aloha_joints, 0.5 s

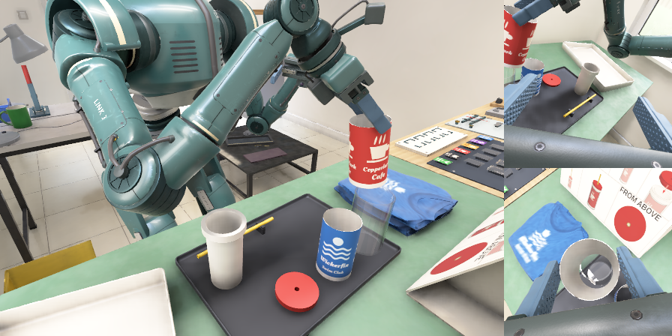R joints 56 22 -38 113 -132 93 21, 523 -51 282, 56 41 -72, 60 -80 1, 64. L joints 5 16 13 140 -87 88 -24, 325 104 286, 22 -96 -20, -96 -25 13, 110. Torso joints 407. Base. Camera 599 -548 435, -46 75 -47, 85 53 0
[0.094, 0.287, 0.219, 2.441, -1.518, 1.532, -0.412, 1.00, 0.978, 0.390, -0.659, 1.967, -2.312, 1.622, 0.359, 0.58, 0.407, 0.000, 0.000, 0.000]

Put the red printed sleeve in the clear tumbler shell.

[0.094, 0.287, 0.219, 2.440, -1.517, 1.532, -0.412, 1.00, 0.959, 0.371, -0.688, 1.912, -2.363, 1.555, 0.339, 0.56, 0.407, 0.000, 0.000, 0.000]
